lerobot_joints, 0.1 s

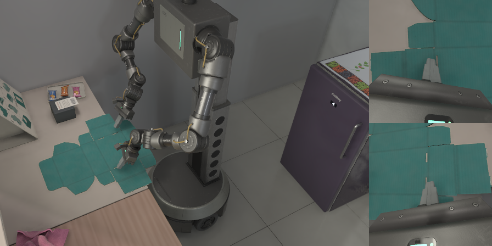R joints 22 31 -97 97 36 -56 55, 385 -148 39, 60 11 -79, 17 -99 0, 0. L joints 27 24 -78 84 -5 -53 69, 481 115 30, 51 -13 -85, -27 -96 -2, 0. Torso joints 908. Base. Camera 854 1274 1457, -39 -61 -69, -86 51 3
{"right_j1.pos": 22.3, "right_j2.pos": 31.3, "right_j3.pos": -97.2, "right_j4.pos": 97.5, "right_j5.pos": 36.4, "right_j6.pos": -56.0, "right_j7.pos": 55.2, "right_grip.pos": 0, "left_j1.pos": 27.4, "left_j2.pos": 24.3, "left_j3.pos": -77.8, "left_j4.pos": 84.3, "left_j5.pos": -4.9, "left_j6.pos": -52.6, "left_j7.pos": 69.2, "left_grip.pos": 0, "t1.pos": 908.3, "forward.pos": 0.0, "left.pos": 0.0, "turn_left.pos": 0.0}

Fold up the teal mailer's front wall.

{"right_j1.pos": 20.4, "right_j2.pos": 27.5, "right_j3.pos": -105.6, "right_j4.pos": 98.4, "right_j5.pos": 51.0, "right_j6.pos": -54.7, "right_j7.pos": 44.0, "right_grip.pos": 0, "left_j1.pos": 29.5, "left_j2.pos": 14.6, "left_j3.pos": -67.4, "left_j4.pos": 75.8, "left_j5.pos": -27.8, "left_j6.pos": -55.5, "left_j7.pos": 73.0, "left_grip.pos": 0, "t1.pos": 908.3, "forward.pos": 0.1, "left.pos": 0.0, "turn_left.pos": 0.0}
